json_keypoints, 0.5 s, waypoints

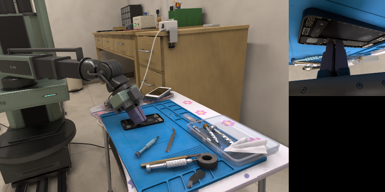R 631 420 27, 46 32 -83, -56 83 0, 2. Camera 1170 236 303, -88 34 -33, 38 92 -7
{"arm": {"points": [575.7, 382.3, 126.8, 637.3, 411.0, 27.3, 624.9, 429.3, 27.3]}}

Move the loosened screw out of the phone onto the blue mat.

{"arm": {"points": [576.4, 382.3, 132.7, 636.8, 411.8, 32.8, 625.6, 428.3, 32.9]}}
